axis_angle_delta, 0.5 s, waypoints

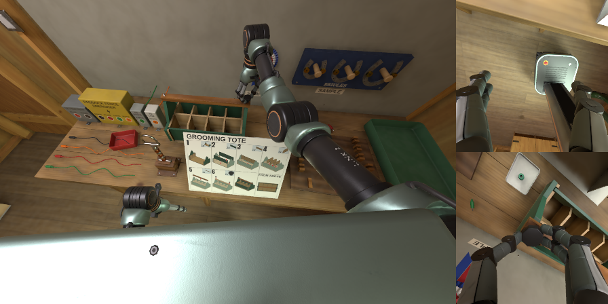R 678 -127 258, -1 0 -100, -47 88 1, 27, tips 0 -23 145, 12 21 147, -12 20 147. L 252 255 29, 0 0 -100, 0 -100 0, 126, tips 0 75 145, 12 -74 147, -12 -74 147. Base. Camera 121 -3 741, 50 -3 -87, -6 -100 0

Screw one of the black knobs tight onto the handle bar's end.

right position: -0.3 0.1 0.0; rotation: 0.00 0.00 -1.00 63.4; gripper: 1.2; thumb: 0.0 1.7 -0.6; index: 0.0 -1.3 -0.4; middle: 0.0 -1.3 -0.4
left position: -0.1 0.0 0.0
base: 0.0 0.0 0.0
